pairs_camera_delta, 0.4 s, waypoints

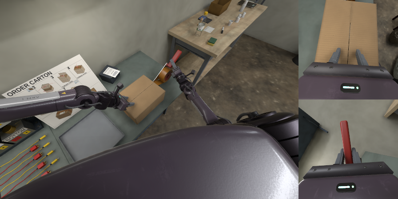R 166 -274 781, -40 -89 22, 41 5 91, 23. L -122 10 663, 42 3 91, 71 61 -35, 49. Base. Head -17 60. Camera 715, 0 -50 -87

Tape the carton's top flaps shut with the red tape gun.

R: position x=-10 y=-19 z=-50 rotation rx=+3.1 ry=+2.4 rz=-1.7 grip=-23 | L: position x=-1 y=+4 z=+6 rotation rx=-0.4 ry=-0.3 rz=+0.2 grip=-1 | base forward=+0 left=+0 turn_left=+0.0
